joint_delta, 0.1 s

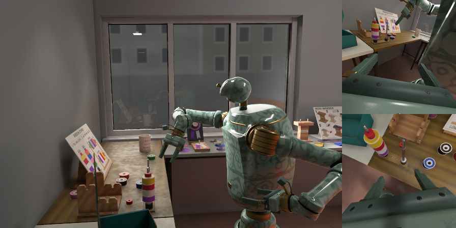R joints 106 35 -90 127 92 -89 -94, 471 -47 1006, 46 28 -84, 58 -81 4, 81. L joints -66 5 51 137 164 -93 103, 148 284 943, 62 -77 -15, -78 -63 -4, 110. Torso joints 274. Base. Camera 543 1239 1419, -8 -99 -14, -100 8 -2

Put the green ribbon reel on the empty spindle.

R526591490563495467565500 L500499500501499501500500 B500500500
